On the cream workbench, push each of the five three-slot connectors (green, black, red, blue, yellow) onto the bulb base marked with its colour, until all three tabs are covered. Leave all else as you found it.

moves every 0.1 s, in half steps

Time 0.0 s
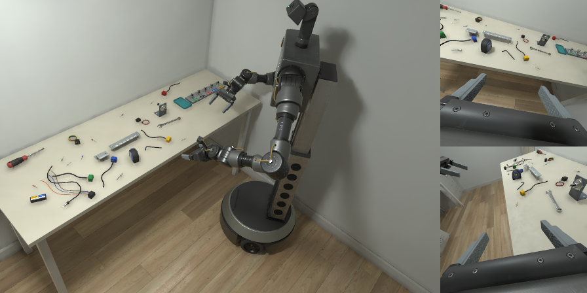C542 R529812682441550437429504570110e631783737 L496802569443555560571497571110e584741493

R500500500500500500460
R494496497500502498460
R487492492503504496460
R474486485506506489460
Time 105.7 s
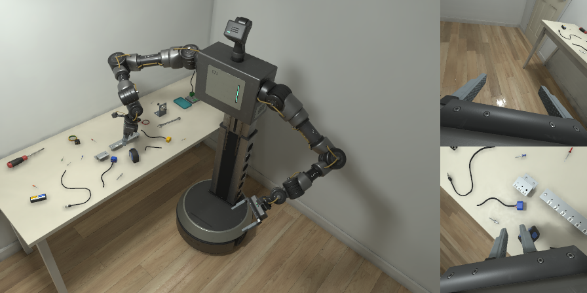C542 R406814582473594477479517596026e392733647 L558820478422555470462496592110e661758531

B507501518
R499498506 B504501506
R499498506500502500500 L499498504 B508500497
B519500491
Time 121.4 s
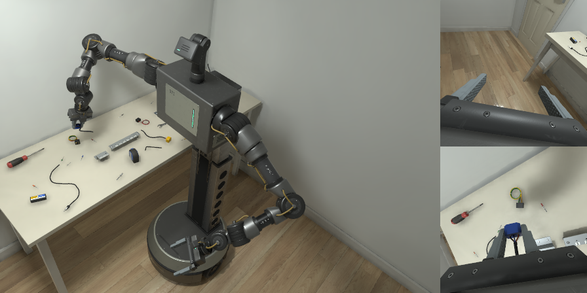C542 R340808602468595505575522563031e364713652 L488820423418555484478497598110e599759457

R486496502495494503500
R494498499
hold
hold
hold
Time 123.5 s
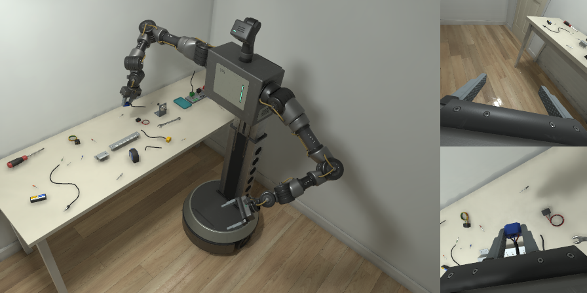C542 R395807663466594502573525564031e423713715 L543820482418555485479497598110e655759514

B468500500
B478500500
B488500500
B496500496
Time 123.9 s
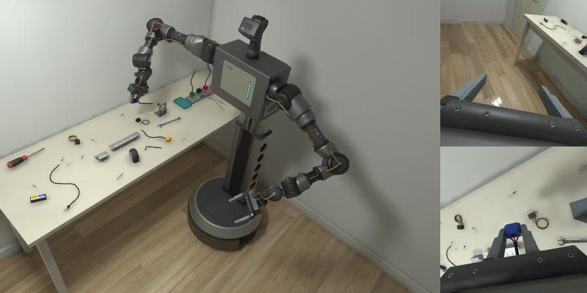C542 R403807670466594502573525564031e431713722 L551820489418555484479497598110e662759521

B500500487
B501500474
R501500504 L498498502 B501500461
B500500450
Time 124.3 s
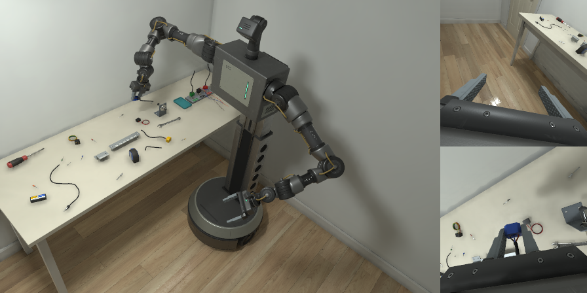C542 R405807681467594505577524559031e437713732 L540820490417555490486496599110e654759515

R501500506 L497498504 B500500440
B500500433
R500500500500502500500 B500500427
B500500426
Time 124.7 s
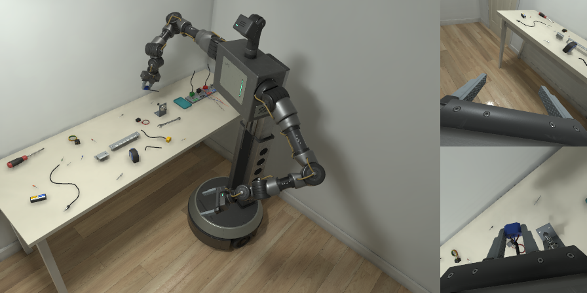C542 R417807714468594511587524542031e459713756 L511820499417555507506497600110e628759501

B500500425
B500500428
B500500432
B500500439
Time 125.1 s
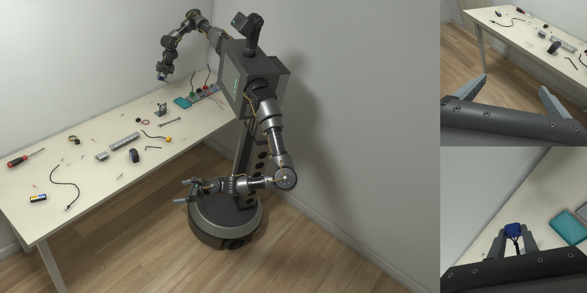C542 R437807745472594518595524522031e487713778 L482820516421555525528497596110e596759491

B500500449
B500500459
R498498498 B500500471
L502500498 B500500485
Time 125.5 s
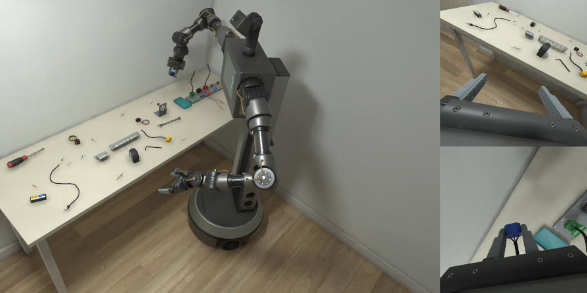C542 R452807761474594521597524509031e506713787 L467820528424555535540497592110e577759489

R497498495 L503500496
hold
R500500498
hold
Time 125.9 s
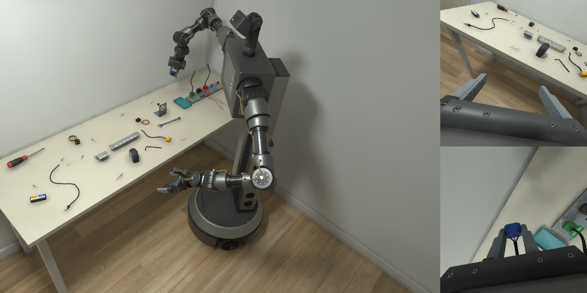C542 R453807761474594522597524509031e506713787 L467820528425555536541497591110e576759489

hold
R500500502500498500500
hold
hold
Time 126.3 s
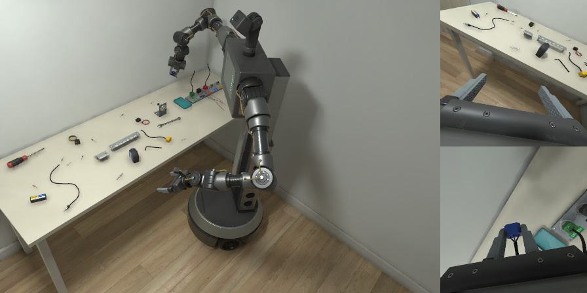C542 R453807762474594522597524510031e506713787 L467820528425555535541497591110e576759489

hold
R508494503498498498500
R516486511495494495500
R532476524490486490500
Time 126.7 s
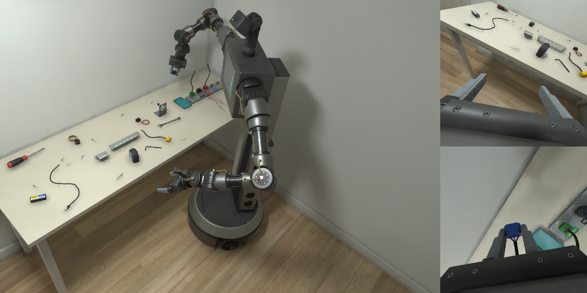C542 R455805763476595518597522512031e510714788 L467820528425555536541497591110e576759489

R549468537486482485500
R567464550485478481500
R580466556483474481500e604516520
R587472559481472481500e599502513
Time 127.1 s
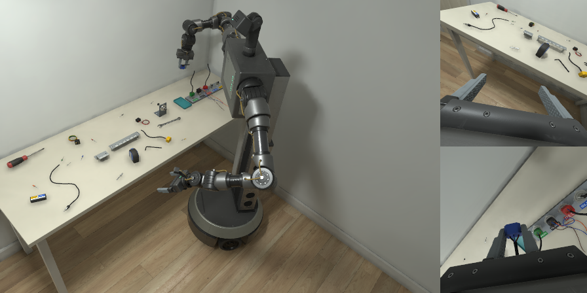C542 R470798774486599503595512527031e531717793 L467820528425555536541497591110e576759489

R591478562481474483500e588488507
R591486560483474483500e573476502
R595496561481474483500e557462498
R594506556481474483500e539454498
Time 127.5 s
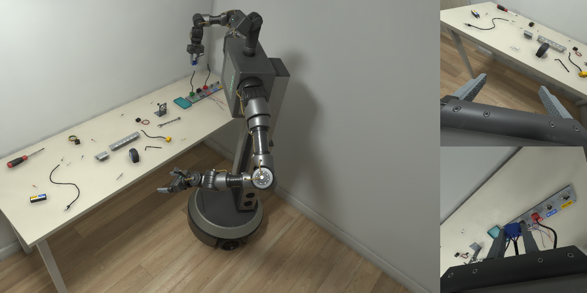C542 R490796786500599487590506544031e547713794 L467820528425555536541497591110e576759489

R596516557480474484500e519448495
R595528551479474482500e494452497
R592540544479474482500e474466500
R584556530479476480500e455498503
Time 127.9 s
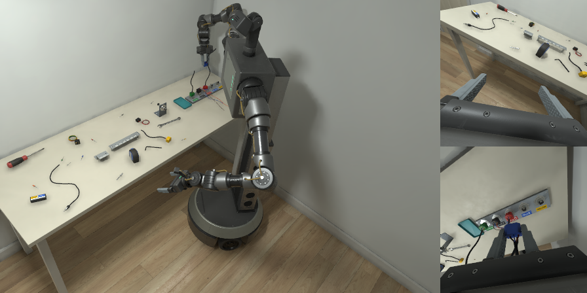C542 R510803796516595473580504559031e547703793 L467820528425555536541497591110e576759489

R576566521479476478500e437526501
R560576506478478476500
R548580492478480474500
R530584477480482474500
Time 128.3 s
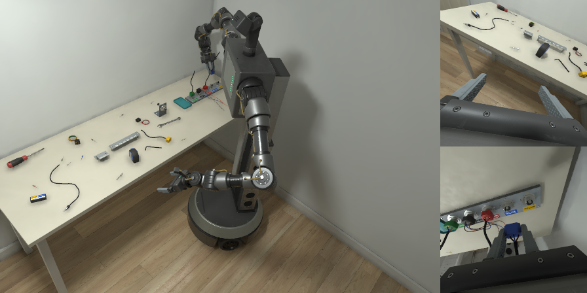C542 R522819796537584461571502570031e530712793 L467820528425555535541497591110e576759489

R516582468484486477500
R505568470489490482500
R499548480494494489500
R500530490
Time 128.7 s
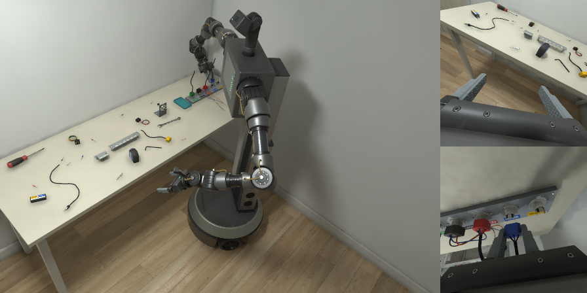C542 R523832791549576457566500575031e513728788 L467820528425555535541497591110e576759489

R501518496
R500508500
hold
hold
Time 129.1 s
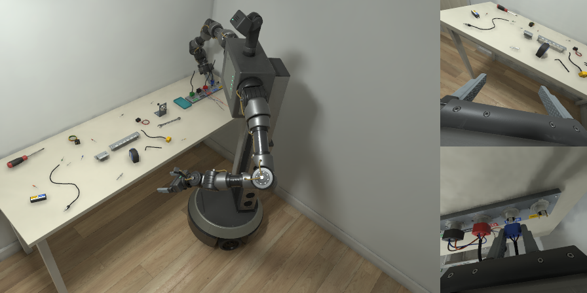C542 R523834790548576457566500575031e512730788 L467820528425555535541497591110e576759489

hold
hold
R503500496498500500500
R503502494498502500500
R501502496
